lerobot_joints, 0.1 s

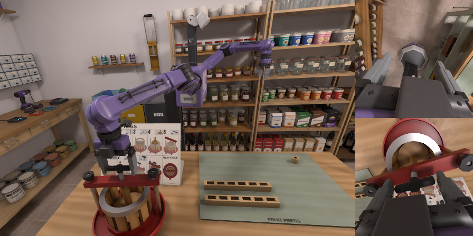R joints 151 65 -119 56 85 -97 -11, -57 -810 258, 1 0 -100, -99 -11 -1, 94. L joints 131 39 59 86 -24 -110 87, 541 216 370, 1 0 -100, 22 -98 0, 94. Torso joints 835. Base. Camera 271 -1178 625, -27 88 -40, 96 26 -7
{"right_j1.pos": 150.6, "right_j2.pos": 64.8, "right_j3.pos": -118.9, "right_j4.pos": 55.5, "right_j5.pos": 85.0, "right_j6.pos": -96.9, "right_j7.pos": -10.8, "right_grip.pos": 100, "left_j1.pos": 131.3, "left_j2.pos": 38.5, "left_j3.pos": 59.5, "left_j4.pos": 85.8, "left_j5.pos": -23.6, "left_j6.pos": -109.7, "left_j7.pos": 86.6, "left_grip.pos": 100, "t1.pos": 835.3, "forward.pos": 0.0, "left.pos": 0.0, "turn_left.pos": 0.0}

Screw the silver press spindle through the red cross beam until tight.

{"right_j1.pos": 151.2, "right_j2.pos": 64.7, "right_j3.pos": -119.0, "right_j4.pos": 55.4, "right_j5.pos": 84.5, "right_j6.pos": -96.9, "right_j7.pos": -18.3, "right_grip.pos": 100, "left_j1.pos": 131.3, "left_j2.pos": 38.5, "left_j3.pos": 59.5, "left_j4.pos": 85.7, "left_j5.pos": -23.6, "left_j6.pos": -109.7, "left_j7.pos": 86.6, "left_grip.pos": 100, "t1.pos": 835.3, "forward.pos": 0.2, "left.pos": 0.0, "turn_left.pos": 0.0}
